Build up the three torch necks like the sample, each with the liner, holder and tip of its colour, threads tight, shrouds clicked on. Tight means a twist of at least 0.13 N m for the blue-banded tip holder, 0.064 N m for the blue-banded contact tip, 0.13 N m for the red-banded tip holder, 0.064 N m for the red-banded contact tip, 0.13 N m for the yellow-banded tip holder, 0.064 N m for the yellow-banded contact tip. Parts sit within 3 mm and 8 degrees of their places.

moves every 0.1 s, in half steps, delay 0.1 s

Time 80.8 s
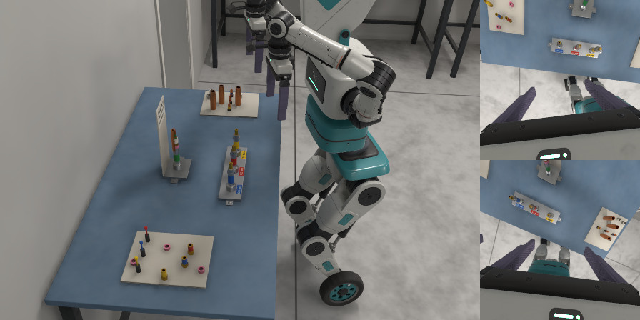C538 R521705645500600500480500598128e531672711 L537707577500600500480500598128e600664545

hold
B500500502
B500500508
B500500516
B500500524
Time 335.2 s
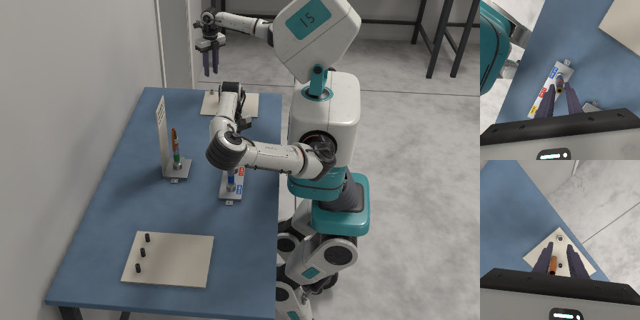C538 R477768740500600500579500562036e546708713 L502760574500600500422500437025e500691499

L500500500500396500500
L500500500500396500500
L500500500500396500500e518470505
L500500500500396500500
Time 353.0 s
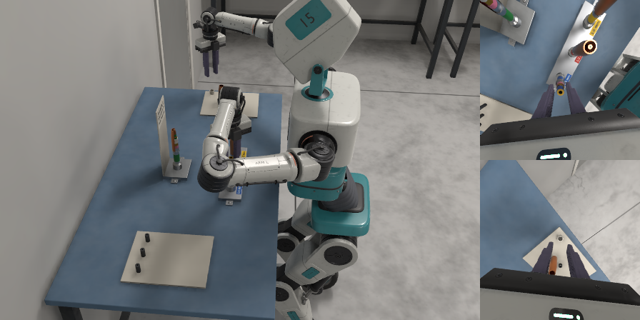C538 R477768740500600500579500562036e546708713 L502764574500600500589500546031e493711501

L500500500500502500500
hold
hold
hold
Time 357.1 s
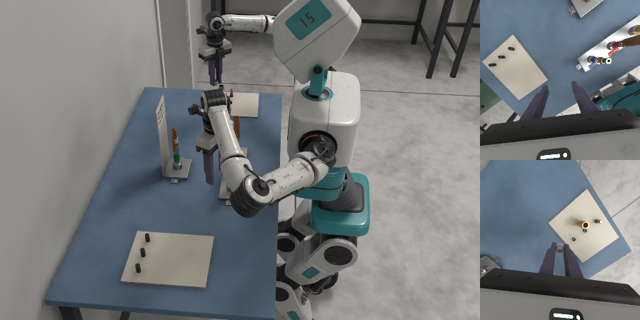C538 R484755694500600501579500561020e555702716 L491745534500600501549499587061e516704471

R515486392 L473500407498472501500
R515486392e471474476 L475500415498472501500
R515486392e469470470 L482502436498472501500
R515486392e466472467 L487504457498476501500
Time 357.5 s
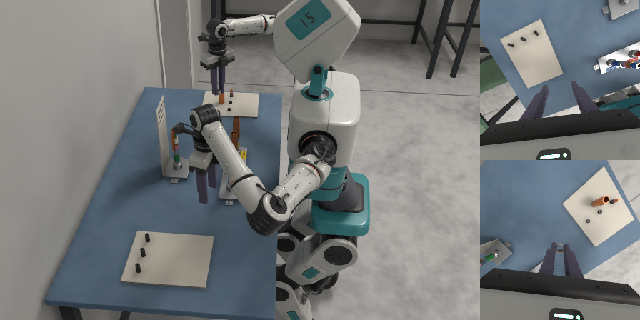C538 R488752670500600501579500561020e550697712 L486745515500600501529499596061e527710462

R515488392e461474463 L492504477498482501500
R516486394e459472457 L498506495498488501500
R516486394e458472451 L500506500
R516486394e457472445
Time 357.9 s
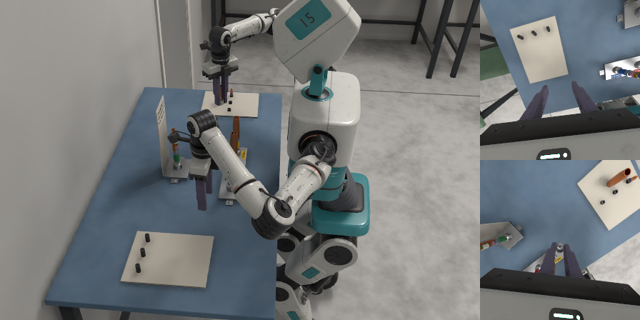C538 R491749646500600501579500561020e542691703 L485746510500600500517500598061e529712460

R514486395e459472439
R513486393e462470434
R515486392
R516484394
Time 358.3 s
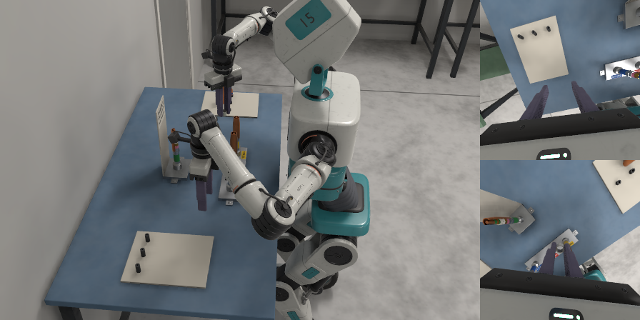C538 R495746622500600501579500562020e533684689 L485746510500600500517500598061e529712460

R516486394
R516486394
R514490395e481478410
R514494395
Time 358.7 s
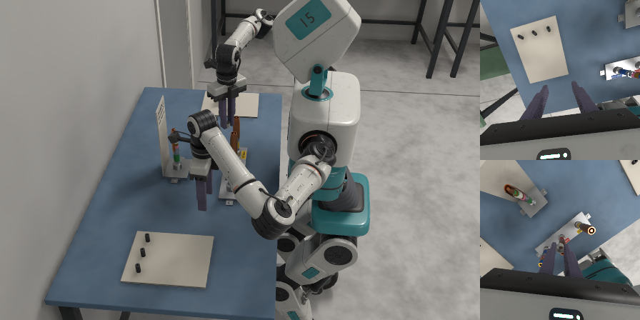C538 R499742599500600500579500562020e526679671 L485746510500600500518500598061e529712460

R515502397
R515514406
R510524434
R503528463
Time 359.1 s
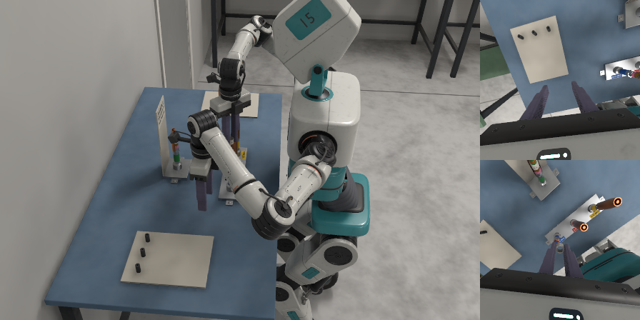C538 R502744577500600501579500562020e523677651 L485746510500600500517500598061e529712460

R501520487
R501512497500500500500
R500506500
hold
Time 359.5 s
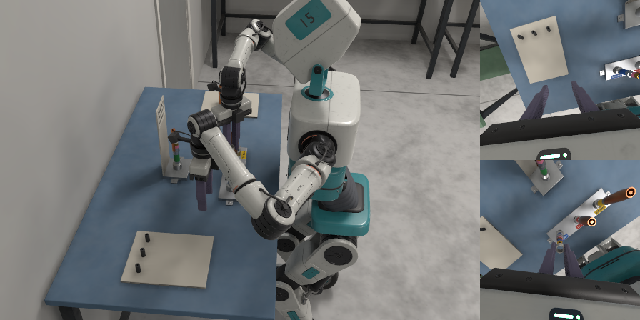C538 R502748574500600500579500562020e521679647 L485746510500600500518500598061e529712460

hold
R498516501
R498532501
R500532500
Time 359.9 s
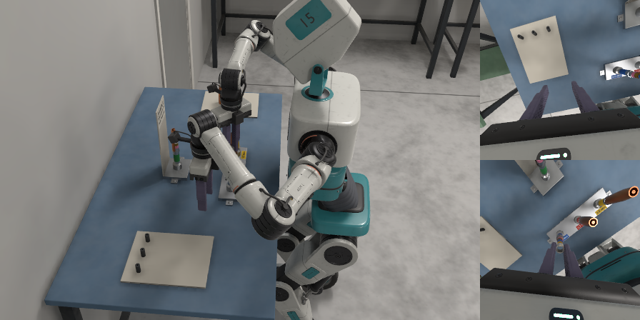C538 R502751574500600500579500562020e521680647 L485746510500600500518500598061e529712460

R500524500
R500518500 L500500500
R500512500
R500506500
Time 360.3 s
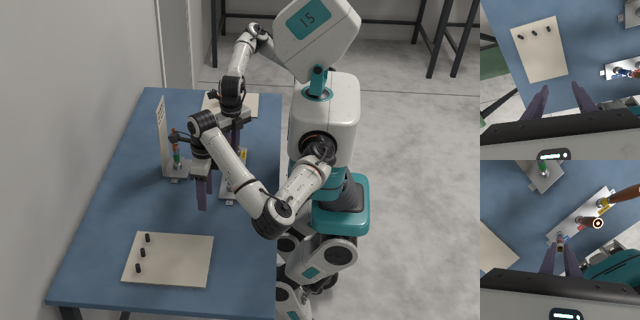C538 R502756574500600500579500562020e519682647 L485746510500600500517500598061e529712460

hold
hold
hold
R500516500e500500500
R500530500e497504499
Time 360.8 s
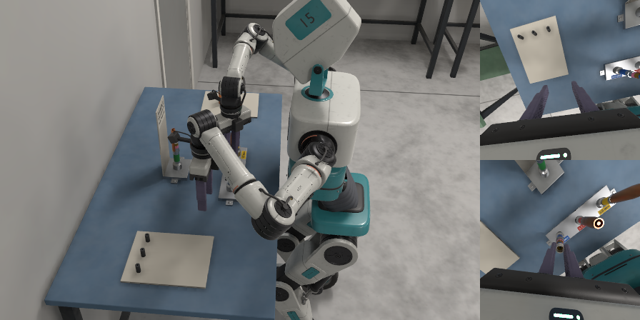C538 R502756574500600500579500562020e519682647 L485746510500600500517500598061e529712460

R500526500
R500514500500500500515
R500506500500500500512
hold
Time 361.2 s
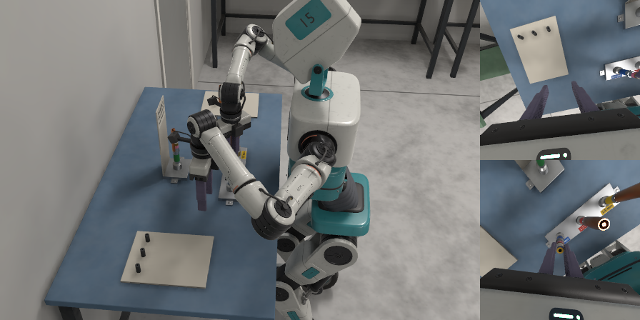C538 R502761574500600500579500562020e519683647 L485746510500600500518500598061e529712460

R500504500
hold
hold
hold
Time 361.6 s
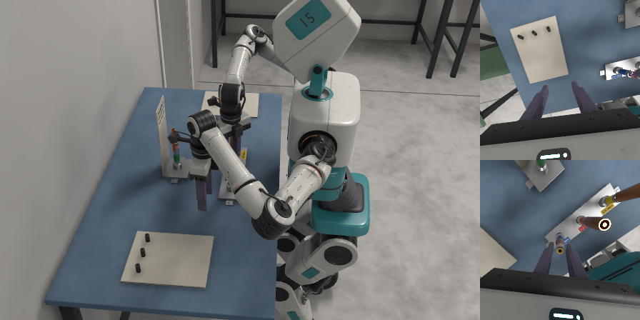C538 R502762574500600500579500562032e518684647 L485746510500600500518500598061e529712460

hold
R501478502
R501452506500498500500
R499430522500496500500
R498420540500496500494
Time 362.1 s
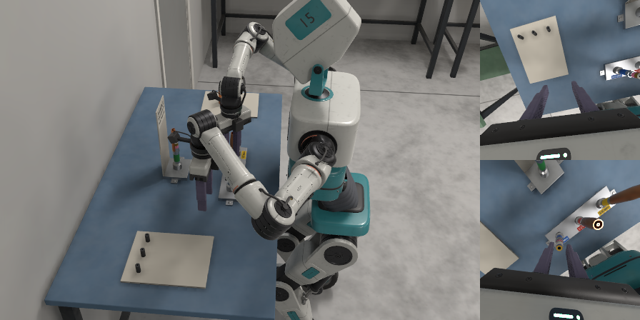C538 R502755575500600500578500563032e520682648 L485746510500600500517500598061e529712460

R499430566
R500450588500498500500
R499472599500496500504e526492587
R499490606501496497500e527502589
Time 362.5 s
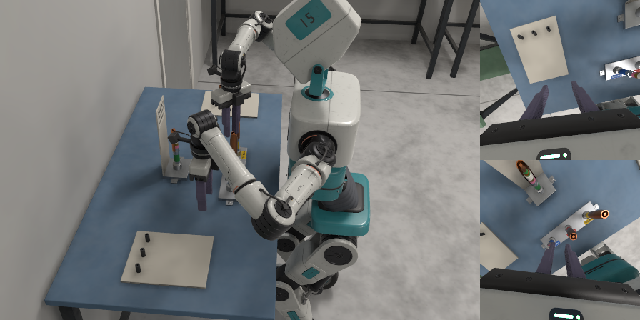C538 R502741591499600499577501564026e524677661 L485746510500600500518500598061e529712460

R499504606501496497500e527514589
R499514606502496499500
R499518606
R498520604502498499500
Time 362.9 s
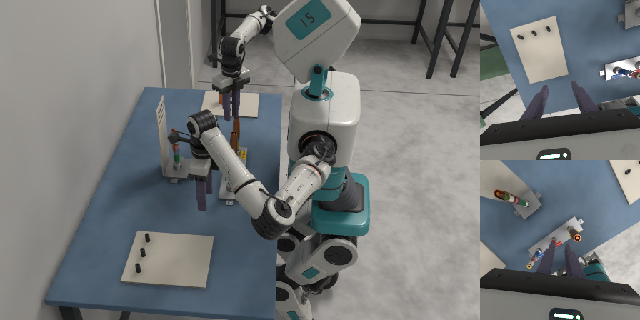C538 R501742615500600499575501567026e531680682 L485746510500600500518500598061e530712460

R498522604502496499500
R499522606502496499500e550530572
R498520604502496499500
R498520604
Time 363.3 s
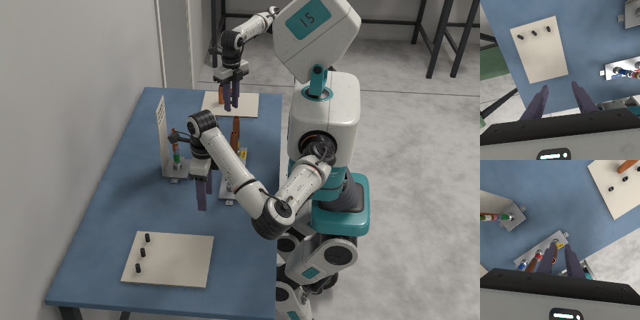C538 R501747638500600499573501568026e540688700 L485746510500600500518500598061e530712460

R498520604502498499500
R498520604502496499500
R498520604e556532541
R498522604502498499500e556530536
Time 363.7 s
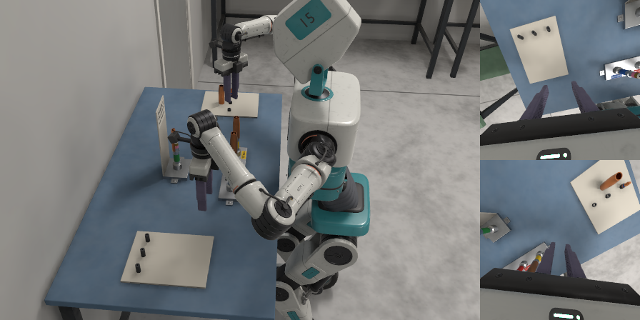C538 R501751661500600499571500570026e552697712 L485746510500600500518500598061e530712460

R498520604503496501500e551530530
R498520604503496501500
R498520604
R498522604502498499500
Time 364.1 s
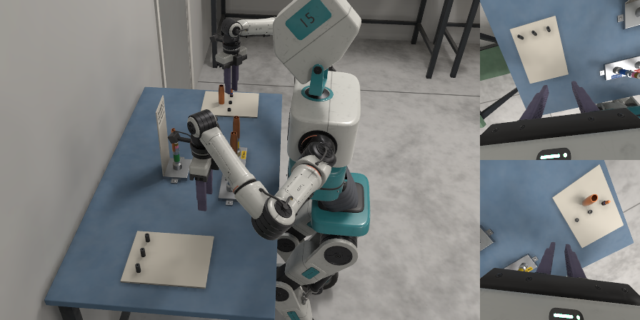C538 R500756685500600500569500572026e564704719 L485746510500600500518500598061e529712460

R498520604500496500500
R498520604500496500500
R497520605503496501500
R497522605e515508504
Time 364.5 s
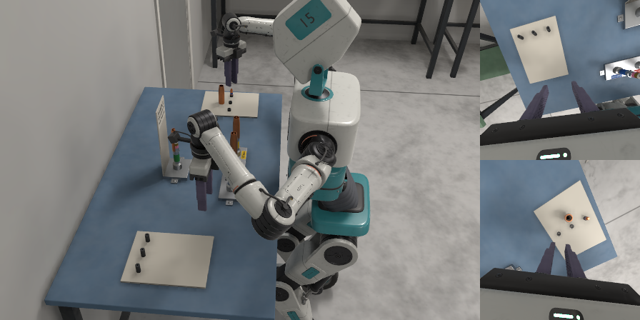C538 R500761708500600499567501574026e571710722 L485746510500600500518500598061e529712460

R498522602503498501500e510504502
R497520596503496501500e503504501
R497518576503496501500
R498514549
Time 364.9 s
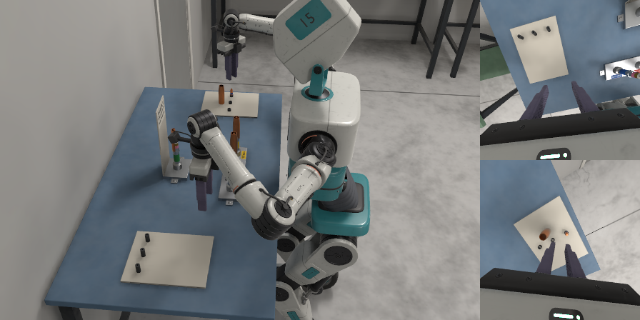C538 R500766730501600499566500576026e573712723 L485746510500600500518500598061e529712460

R498510525503498501500
R497508508
hold
R499502498500500500500
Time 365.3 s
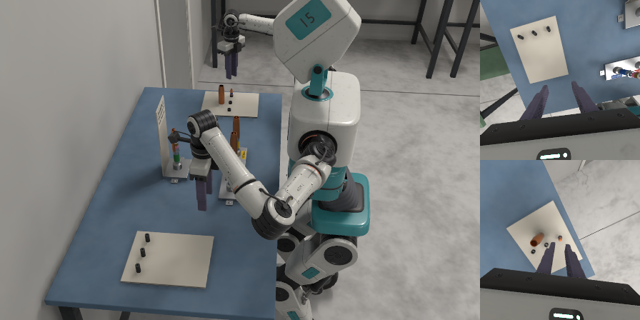C538 R499768735500600500564500576026e573713723 L485746510500600500518500598061e529712460

hold
hold
R501520502
R501544502
R501568502
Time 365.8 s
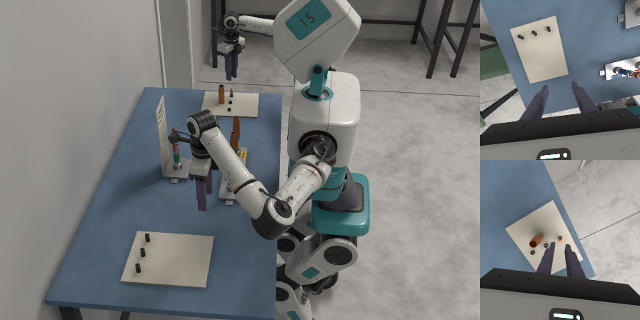C538 R500771735500600500564500576026e573713723 L485746510500600500517500598061e529712460

R500578500
R500568500
R500548500
R500528500
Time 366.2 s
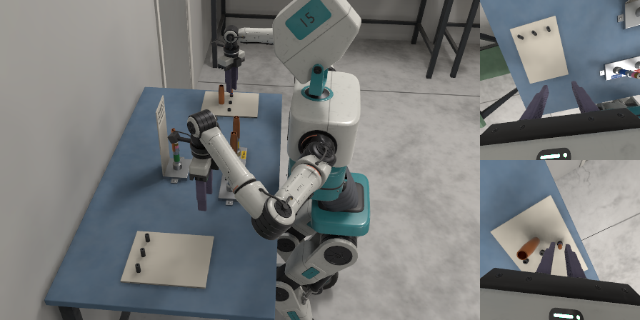C538 R500786735501600500564500576026e574717724 L485746510500600500518500598061e529712460

R500514500
hold
hold
R500500500500500500474
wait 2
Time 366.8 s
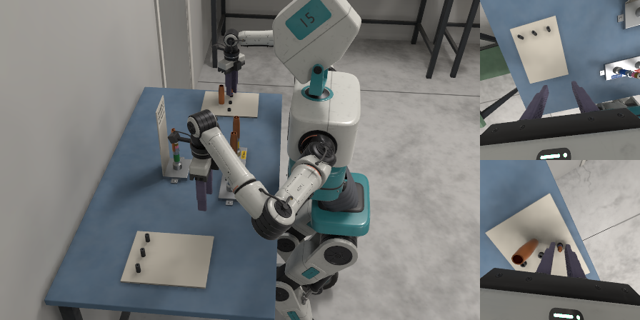C538 R500789735500600500564500576026e574718724 L485746510500600500518500598061e529712460

hold
hold
hold
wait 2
R500478500500494500500
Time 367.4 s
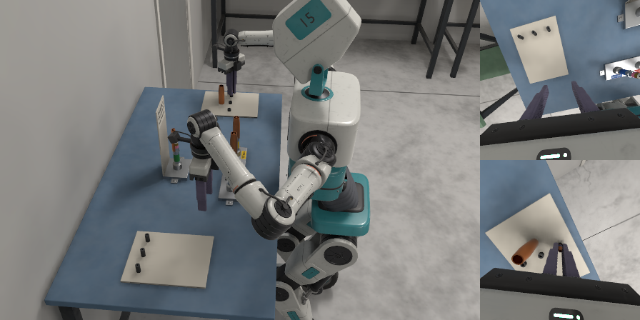C538 R500789735500600500564500576011e574718724 L485746510500600500518500598061e529712460

R499452498500490500500
R500426489500486500500
R500410476500484500500e497474497
R501410453500484500500
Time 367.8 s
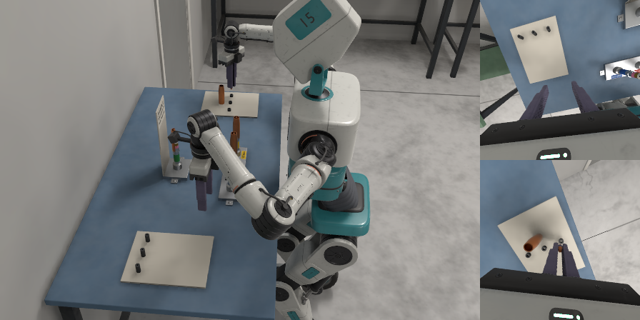C538 R499777733500600500558500582011e574716724 L485746510500600500518500598061e529712460

R501418434499484498500
R501432419499484498500
R501446410499484498500
R502458403499482498500
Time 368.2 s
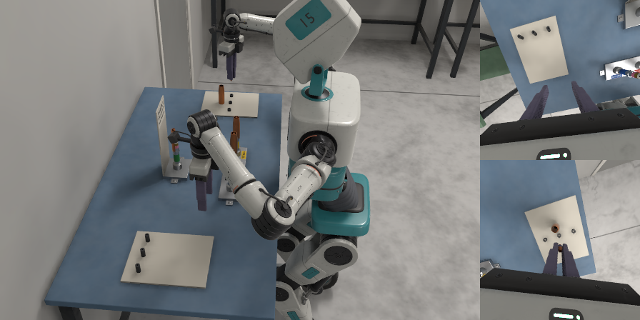C538 R500760718500600500547500588011e573711723 L485746510500600500518500598061e529712460

R502466398497482499500
R502474396498484501500e478474490
R501478394498484501500
R500480393497484499500
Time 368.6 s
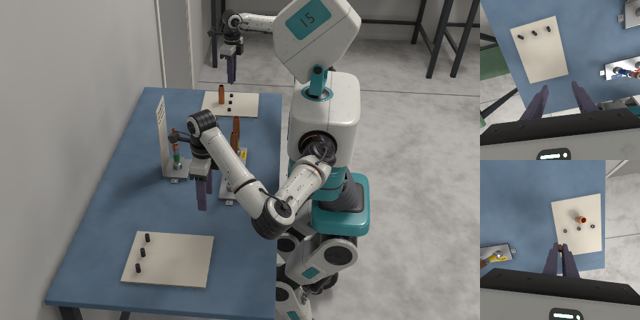C538 R500753695500600501535499594011e569707721 L485746510500600500518500598061e529712460

R500484393497484499500
R500484393499484498500
R500482393499484498500e449466470
R500482393498482501500e451462465
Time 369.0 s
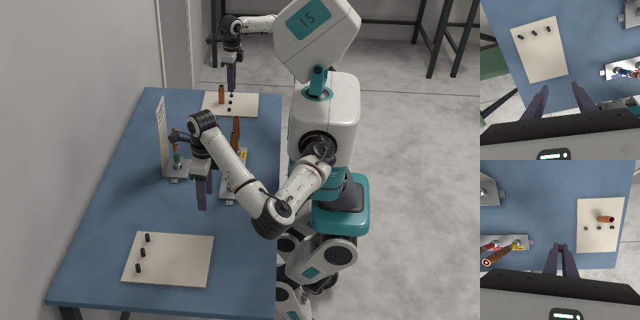C538 R501749672500600501523499597011e559701717 L485746510500600500518500598061e529712460

R501482394498482501500e450464461
R501482394497484499500e446466454
R500482393497484499500e446466448
R501482394498484501500
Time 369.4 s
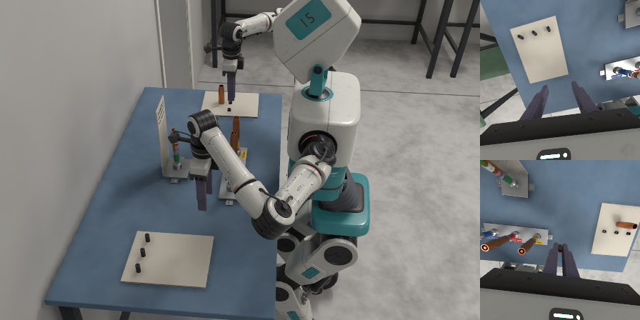C538 R501745648501600501510499599011e547692707 L485746510500600500518500598061e529712460

R501480394498484501500
R501482394498484501500
R503482394498484501500e455470424
R501482394498482501500e459470420
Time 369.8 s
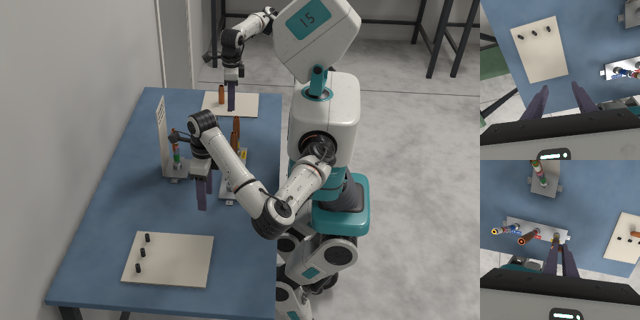C538 R501741624500600501498499600011e535685693 L485746510500600500518500598061e529712460

R501482394498482501500e462474416
R501484394498484501500e467480412
R501486394498484501500e472486408
R501492394498484501500e475490406
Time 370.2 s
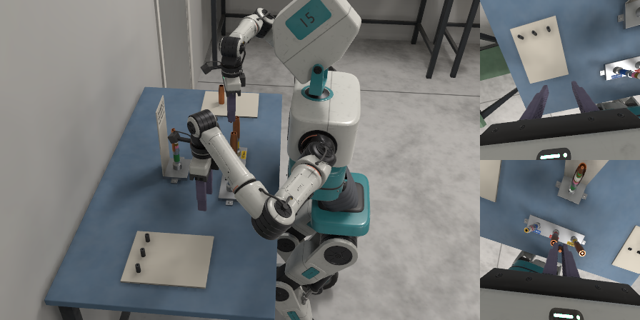C538 R502737601500600501485499599011e527679673 L485746510500600500518500598061e529712460

R502502396498484501500e480496406
R501522405498484501500e480508417
R500542423498482501500e481518434
R499546454498484501500
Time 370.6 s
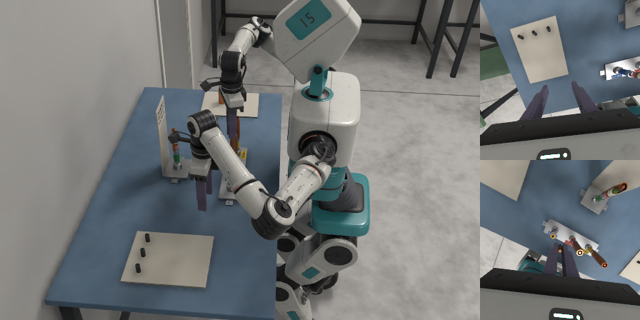C538 R502739579500600501472499596011e522679652 L485746510500600500518500598061e529712460

R498538481498486501500
R498526496498490501500
R500514500500494500500
R500506500500496500500
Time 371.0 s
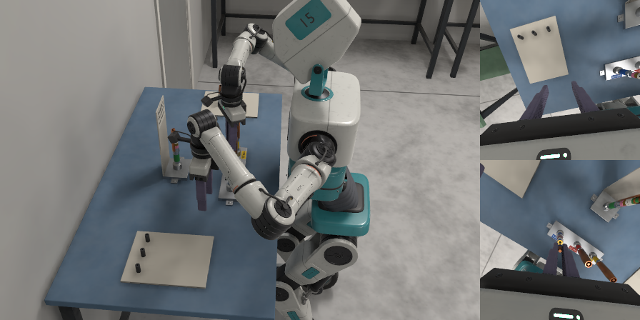C538 R502747574500600500463500593011e519683647 L485746510500600500518500598061e529712460

hold
hold
hold
R501516502
R501530502
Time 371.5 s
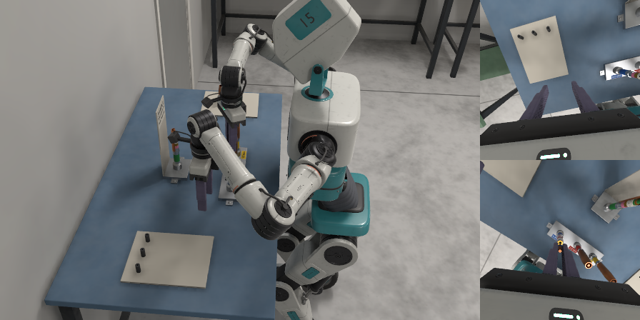C538 R502747574500600500462500592011e519683648 L485746510500600500518500598061e529712460

R498526501
R498518501
R500514500
R500510500
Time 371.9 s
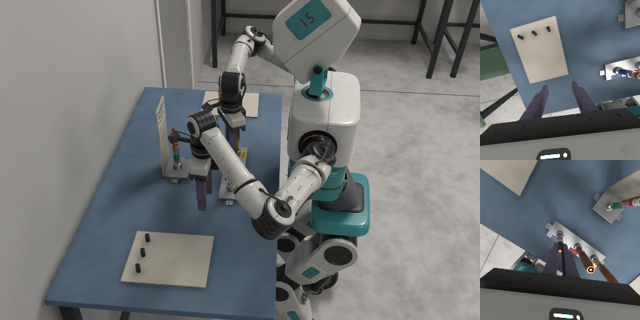C538 R502753575500600500462500592011e517686648 L485746510500600500518500598061e529712460

hold
hold
R500504500500532500500
R500504500500564500500
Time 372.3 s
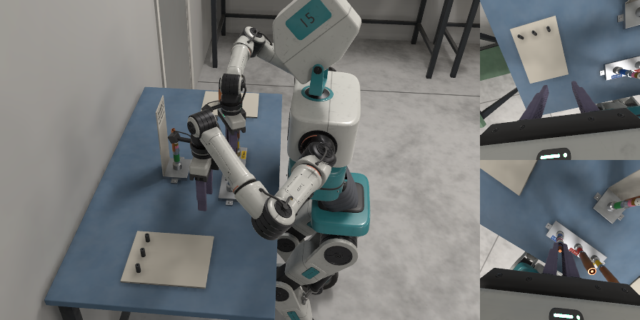C538 R502754574500600500462500592011e517686648 L485746510500600500518500598061e529712460

R500504500500586500500e515474495
R500504500500598500500
R501504502500604500500
R499504503500606500500e520470491
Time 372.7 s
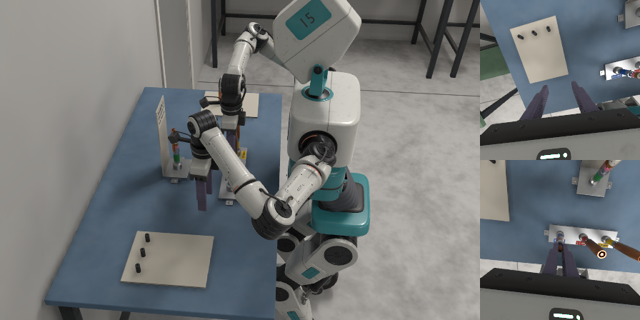C538 R502754574500600500522500598011e520681647 L485746510500600500518500598061e529712460

R501504502500606500500
R501504502500606500500
R501504502500606500500e527468486
R501504502500606500500
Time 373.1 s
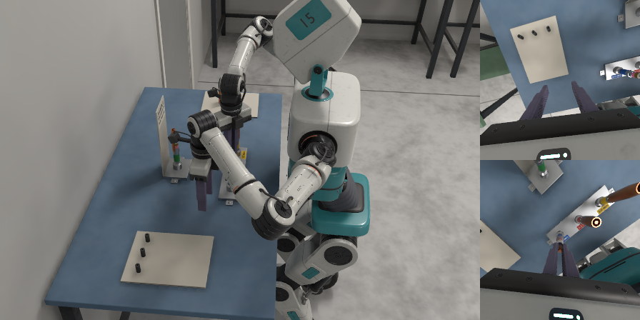C538 R502754574500600500585500552011e524675645 L485746510500600500517500598061e529712460

R501504502500606500500
R501504502500606500500e530468478
R501504502502606499500
R501504502502606499500
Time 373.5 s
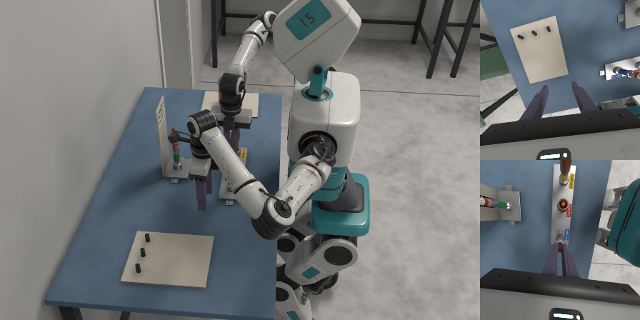C538 R502754574500600499597500474011e531668642 L485746510500600500518500598061e529712460

R502504504502606499500e535474471
R501504502502606499500
R501504502502606499500e523486479
R501504502500604500500e507496492
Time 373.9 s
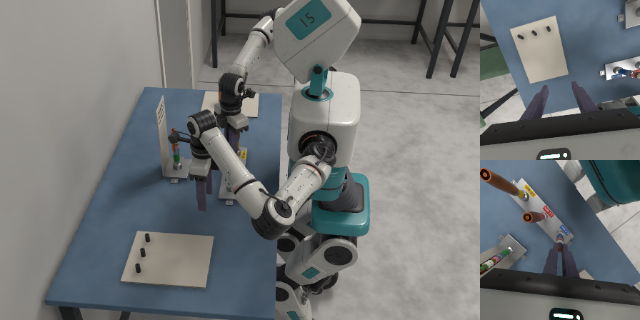C538 R502754574500600500548500413011e538663636 L485746510500600500517500598061e529712460

R501504502500606500500e501498497
R503504501500606500500e497500499
R503504501500606500500e501500497
R503504501499606498500e501500497
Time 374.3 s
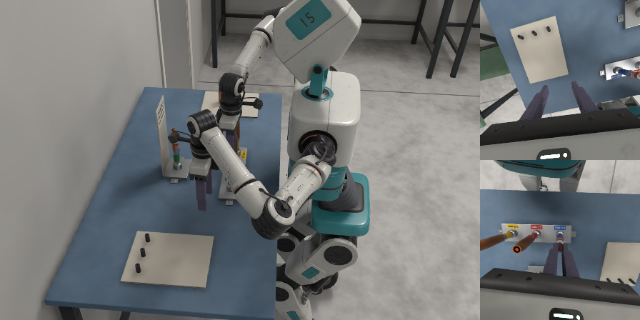C538 R502754574499600500471500404011e539662635 L485746510500600500518500598061e529712460

R503504501499606498500e498502501
R503504501500602500514e498502501
R502504499500588500511e498502501
R502504499500566500500e498502501
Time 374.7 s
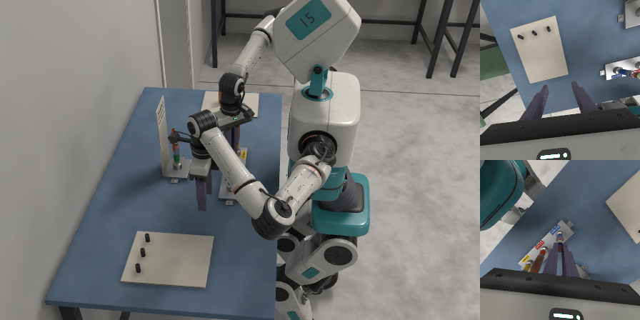C538 R502754574500600500411500454011e539662635 L485746510500600500518500598061e529712460

R500502500500522500500
R500498500500478500500
R500498500499438498500
R500500500500410500500
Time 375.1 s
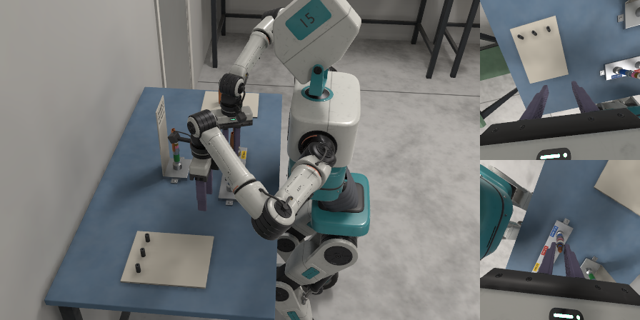C538 R502754574500600500404500472022e538663636 L485746510500600500518500598061e529712460

R500500500500400500500
R500500500500398500500
R500500500500398500500
R500500500500398500500
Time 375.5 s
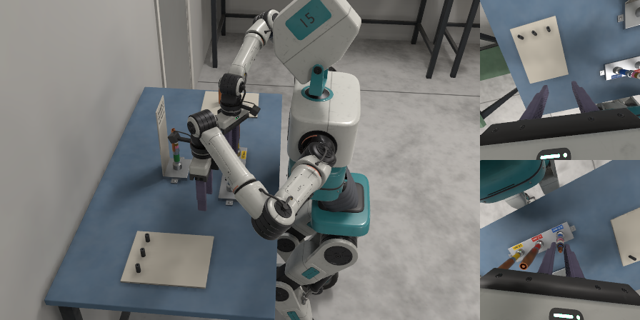C538 R502754574500600500448500415022e531668641 L485746510500600500518500598061e529712460

R500502500500398500500
R500502500500400500500e477526512
R500500500500400500500
R500500500500398500500
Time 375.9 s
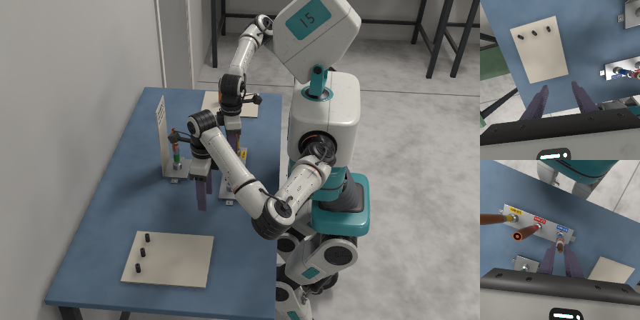C538 R502754575500600500523500403022e525674645 L485746510500600500518500598061e529712460

R500500500500398500500
R500500500500398500500
R500500500500398500500e485524505
R500502500500398500500
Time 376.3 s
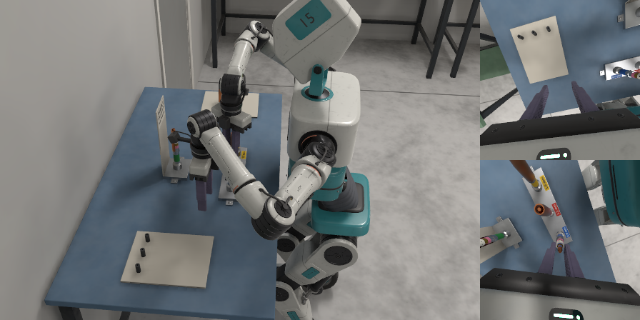C538 R502754574500600500585500447022e520681647 L485746510500600500518500598061e529712460

R500500500500398500500
R500500500502398499500
R500500500502398499500e493514499
R500500500500398500500
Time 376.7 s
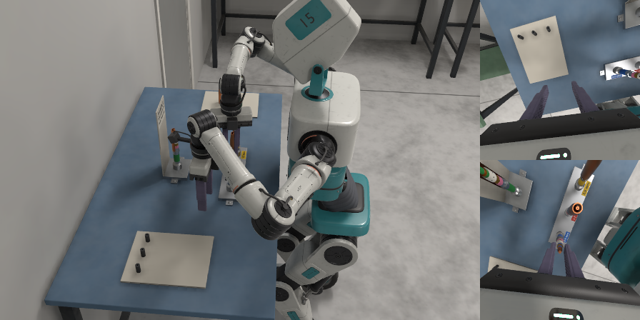C538 R502754575500600500597500523022e517687648 L485746510500600500518500598061e529712460

R500500500500398500500
R500502500500398500500
R502500499500398500500
R502500499500398500500e493516499
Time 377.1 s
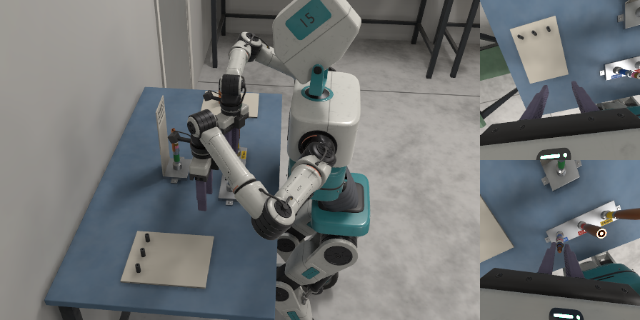C538 R502754574500600500552500585022e514692649 L485746510500600500518500598061e529712460

R500500500502398499500
R500500500502398499500
R500500500500398500500
R500502500500400500478
